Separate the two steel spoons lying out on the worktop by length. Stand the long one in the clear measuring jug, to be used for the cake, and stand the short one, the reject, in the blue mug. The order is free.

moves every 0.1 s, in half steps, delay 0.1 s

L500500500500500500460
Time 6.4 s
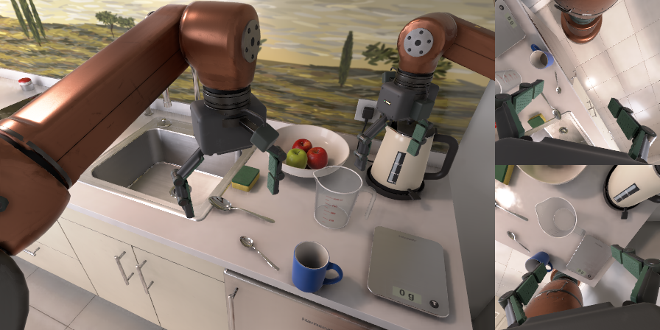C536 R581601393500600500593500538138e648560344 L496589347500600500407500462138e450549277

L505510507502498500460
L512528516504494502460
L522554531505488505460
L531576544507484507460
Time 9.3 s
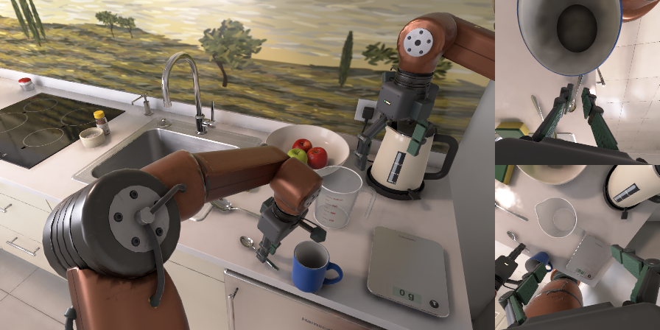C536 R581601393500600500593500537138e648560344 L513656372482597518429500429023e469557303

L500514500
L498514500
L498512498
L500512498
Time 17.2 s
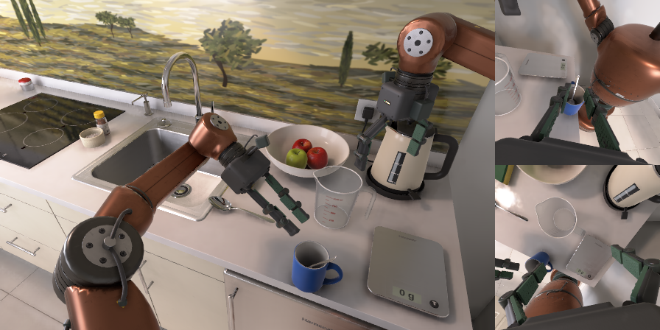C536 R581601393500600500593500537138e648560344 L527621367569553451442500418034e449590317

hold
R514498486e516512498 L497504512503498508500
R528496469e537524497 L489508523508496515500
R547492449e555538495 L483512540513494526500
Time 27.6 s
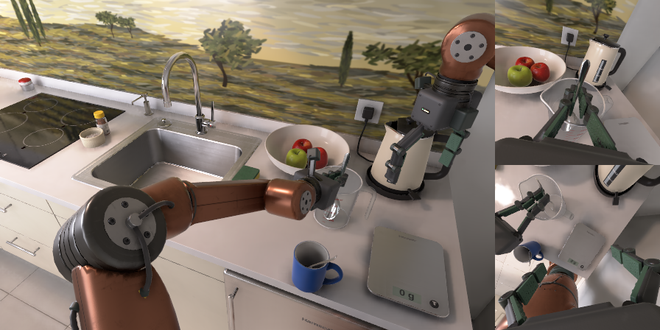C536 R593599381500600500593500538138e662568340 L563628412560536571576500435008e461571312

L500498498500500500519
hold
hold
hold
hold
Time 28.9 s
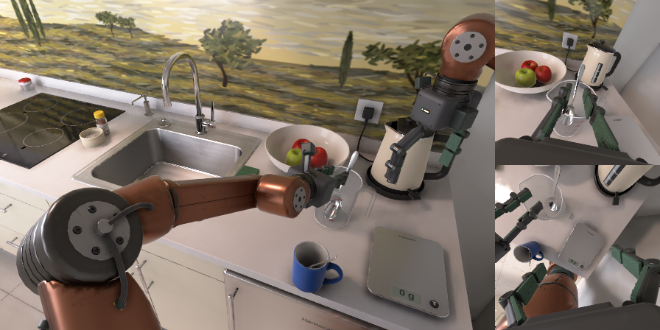C536 R593599381500600500593500538138e662568340 L557619405560536571576500435031e457566305

L451422443500500500536
L453424444
L460436453
L471450462
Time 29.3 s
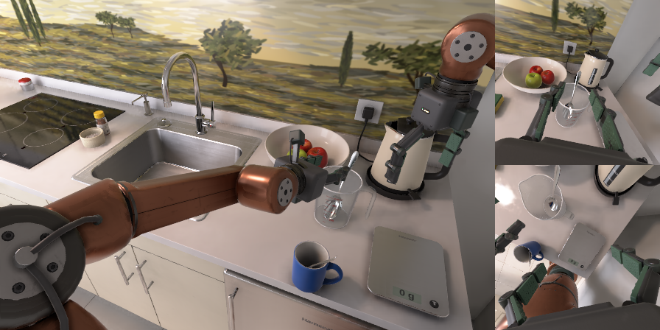C536 R593599381500600500593500537138e662568340 L548605395560536572577500436068e447559289

L482472480
L493486491
hold
hold
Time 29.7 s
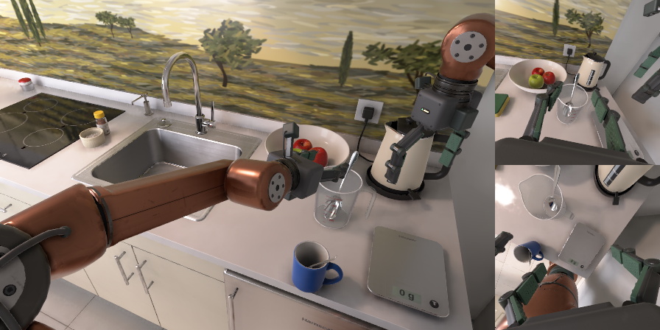C536 R593599381500600500593500537138e662568340 L546601392560536571576500436070e445558285

hold
hold
hold
hold
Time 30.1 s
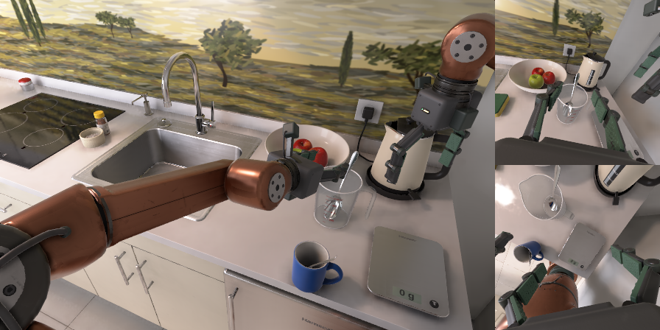C536 R593599381500600500593500538138e662568340 L546601392560536571576500436070e444558285

hold
hold
hold
hold
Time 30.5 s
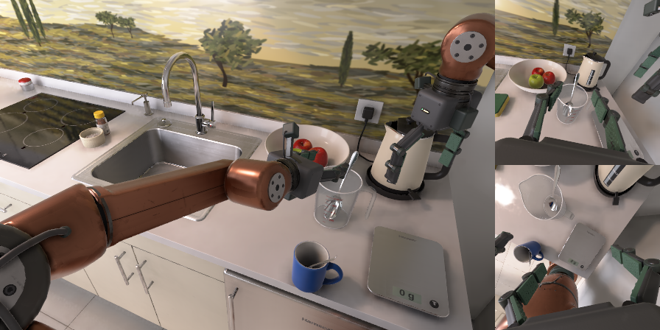C536 R593599381500600500593500538138e662568340 L546601392560536571576500436070e444558285

done
